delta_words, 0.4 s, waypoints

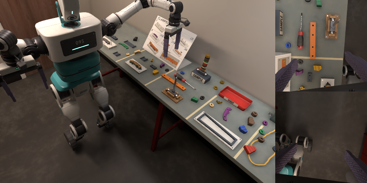R -460 611 604, 0 100 0, -78 0 -62, 128. L 244 626 1028, 5 99 -10, -63 -5 -78, 128. Base. Camera 889, 3 70 72, 100 -5 0

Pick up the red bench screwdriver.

R right 0 tipaway 0 L right 47 down 32 away 69 tipnear 4 ccw 7 tipleft 2 B500500500
